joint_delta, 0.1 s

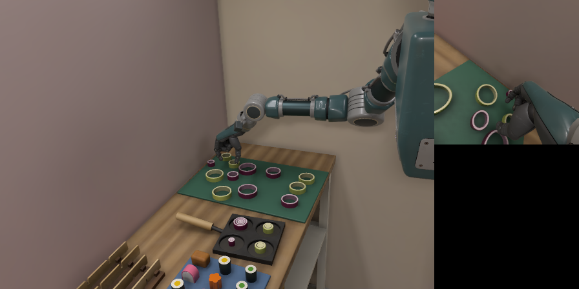R joints 20 46 -17 78 42 -52 9, 590 -402 63, 1 0 -100, 100 -8 1, 28, tips 15 17 124, 15 76 125, 6 44 74, -10 40 66, -21 39 60. Torso joints 798. Base. Camera 149 622 660, 38 -82 -43, -92 -38 -9

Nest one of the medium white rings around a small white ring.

R569493490370568532387501t500500500i500500500m500500500r500500500l500500500 B500500500
